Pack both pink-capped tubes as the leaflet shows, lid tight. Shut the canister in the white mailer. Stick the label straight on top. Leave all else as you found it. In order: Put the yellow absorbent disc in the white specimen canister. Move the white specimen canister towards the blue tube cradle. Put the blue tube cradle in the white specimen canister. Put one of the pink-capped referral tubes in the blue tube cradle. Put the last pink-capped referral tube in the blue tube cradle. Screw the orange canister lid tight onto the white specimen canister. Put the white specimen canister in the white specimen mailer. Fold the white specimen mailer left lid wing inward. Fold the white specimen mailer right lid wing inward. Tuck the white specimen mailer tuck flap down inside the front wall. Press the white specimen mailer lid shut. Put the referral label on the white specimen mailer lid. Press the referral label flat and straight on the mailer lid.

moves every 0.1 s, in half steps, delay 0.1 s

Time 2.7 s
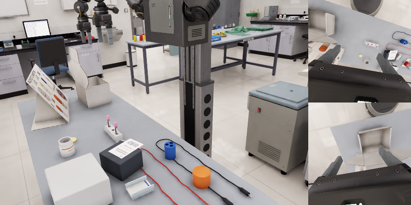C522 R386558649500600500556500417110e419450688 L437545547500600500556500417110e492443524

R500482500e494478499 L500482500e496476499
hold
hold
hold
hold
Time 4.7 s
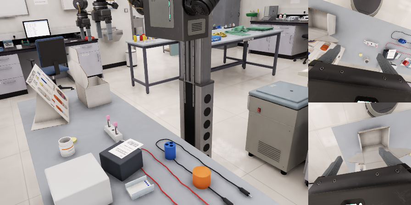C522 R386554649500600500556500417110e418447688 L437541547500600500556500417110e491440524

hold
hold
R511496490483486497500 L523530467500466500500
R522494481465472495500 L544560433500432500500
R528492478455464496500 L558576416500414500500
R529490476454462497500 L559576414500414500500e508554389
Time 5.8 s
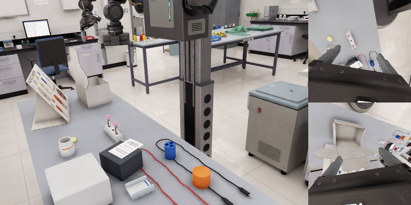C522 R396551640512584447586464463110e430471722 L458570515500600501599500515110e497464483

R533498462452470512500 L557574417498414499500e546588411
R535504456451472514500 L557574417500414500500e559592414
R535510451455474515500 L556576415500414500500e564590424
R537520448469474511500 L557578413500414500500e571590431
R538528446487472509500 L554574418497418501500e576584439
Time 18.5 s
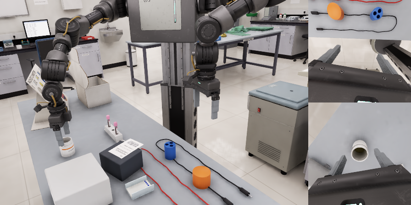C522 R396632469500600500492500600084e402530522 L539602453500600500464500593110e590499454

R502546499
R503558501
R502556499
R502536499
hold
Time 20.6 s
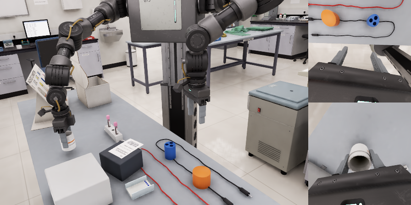C522 R402634470500600500492500600056e402530522 L526611453500600500465500594070e576506451

R608434516 L413564501
R620438516 L420560502498502501500
R616446514 L428552500498502501500
R616458514 L443540502
R613468511 L462526501
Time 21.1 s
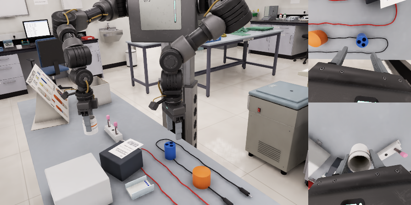C522 R430619473500600499492501600056e402521520 L507625453500600500466500594070e555518453

R612484514 L482512500
R613502516e556508472 L494506501
R609526522e563522473
R606548525
R601566533
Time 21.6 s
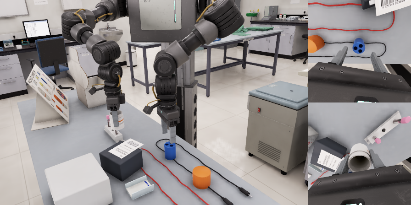C522 R457622478500600500492500600056e416525513 L504627453500600500466500594070e552520454

R593576534
R578576531
R554572520
R530562512
R511546504
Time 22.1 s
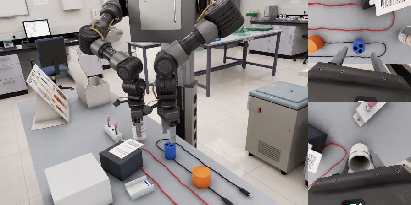C522 R474640484500600500492500600056e431540513 L504627453500600500466500594070e552519454

R501528502
hold
hold
hold
R500500500500500500523 L502520499
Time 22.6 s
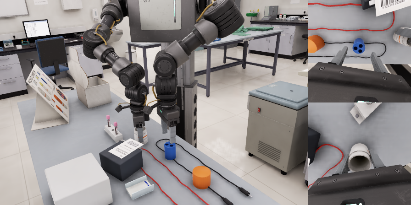C522 R474644484500600500492500600056e432542514 L504627453500600500466500594070e552519454

L502540499
L502552499
R499492498 L502548499
R500462500 L502530499
R498430501
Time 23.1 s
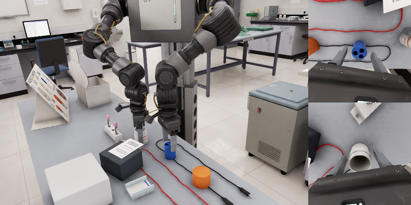C522 R474641484500600500492500600079e431541513 L505637453500600500466500594070e551527455

R492416506e467440487
R480420514e459444494
R451442536e431458510
R423466556
R402480569
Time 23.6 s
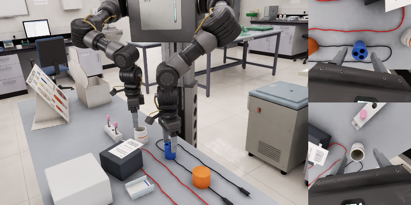C522 R466625490500600499492501600079e416529514 L505637453500600500466500594070e551527455

R398482573
R398484573
R402484573
R415486562e418480559
R433488549 L500500500
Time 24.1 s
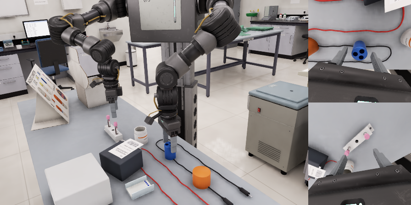C522 R441621508500600499492501600079e390526529 L505637453500600500466500594070e551527455

R454492534
R472496520
R488498508
hold
hold
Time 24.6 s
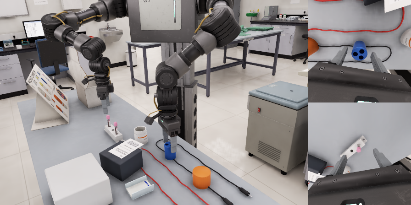C522 R434619513500600500492500600079e384524535 L505637453500600500466500594070e551527455

hold
hold
R500500500500500500460 L500500500500500500470
R500500500500500500460
R501500502500500500460
R501500502500500500472
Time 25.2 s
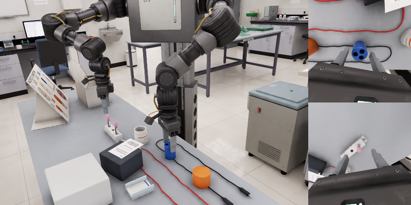C522 R434619513500600500492500600054e384524535 L505637453500600500466500594048e551527455

hold
hold
R499512498 L499484503
R498532496 L496458506e501464493
R500550496 L482436522
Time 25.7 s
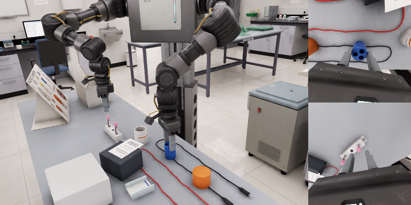C522 R434621513500600500492500600034e385526535 L505635453500600500466500594044e551524455

R501556497 L463434547
R499544498 L446436571
R498522501 L440438581
L435440586
L437440585
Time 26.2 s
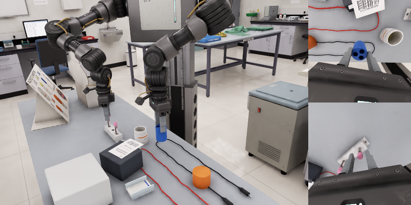C522 R434631512500600500492500600034e386532536 L494619468500600500466500594044e541515456

L441444583
L444452577
L460476562
L480506537
L497522517
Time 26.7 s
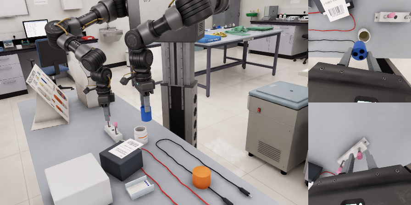C522 R434631512500600500492500600034e386532536 L481609486500600500466500594044e528512461

L504522504e495508503
L503514501e495502503
Le496500502
hold
hold
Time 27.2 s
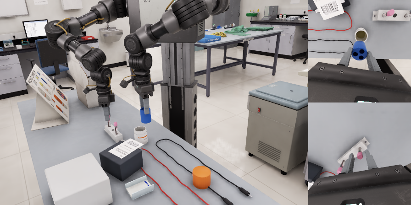C522 R434631512500600500492500600034e386532536 L481613487500600500466500594044e527513462

hold
L488506495
L475512490
L465516488
L465518488
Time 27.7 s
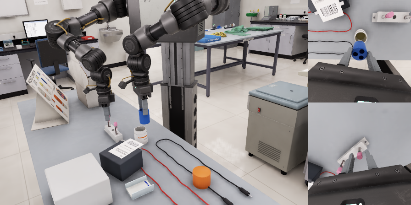C522 R434631512500600500492500600034e386532536 L478614486500600500466500594044e524515463

R500500500 L477522494
L492526497
L502524499
L502524499
L500534500
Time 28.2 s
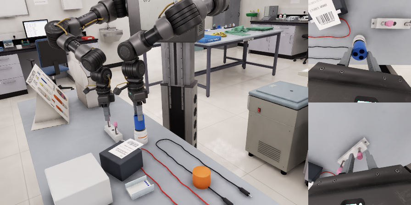C522 R434631512500600500492500600034e386532535 L474620484500600500466500594044e522519465

L498546501
L500552500
L502550499
L502532499
hold
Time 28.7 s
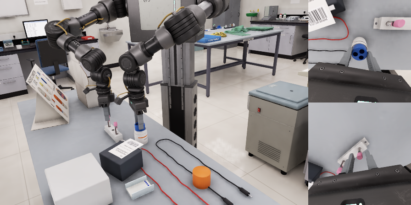C522 R434631512500600500492500600034e386532535 L474632484500600500466500594044e521527467

hold
hold
hold
R500500500500500500479 L500500500500500500540
L500500500500500500540
L501500502500500500540
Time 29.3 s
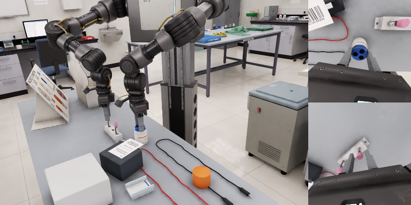C522 R434631512500600500492500600032e386532535 L474632484500600500466500594049e521527467

L501500502500500500529
hold
hold
R500494500 L503494496500498500500
R500470500 L512474483500486500500
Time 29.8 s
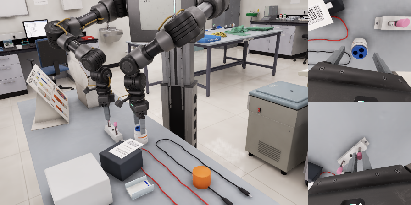C522 R434631512500600500492500600015e386532536 L474632485500600500466500594085e521527467

R502442499 L527454464500468500500
R509424496500498500500 L549450436500444500500
R523418488500494500500e512440474 L568460413500424500500
R557422472500486500500e547422441 L580468396500410500500
R587430455501478502500e579426421 L582470390500408500500
